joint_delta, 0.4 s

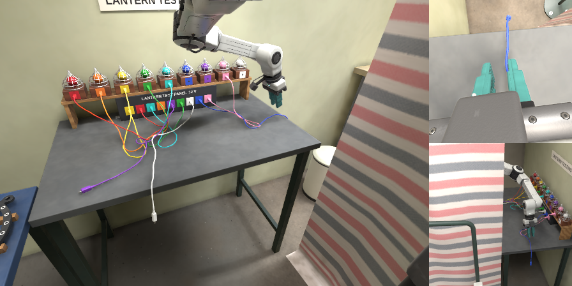R joints -1 69 103 76 -72 -52 4, 710 -427 901, 6 -37 -93, -99 -10 -3, 22. Torso joints 554. Base. Camera -33 187 1309, 76 -33 -56, -39 -92 1

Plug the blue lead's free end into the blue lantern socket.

R541468494419455523589500 B500500500
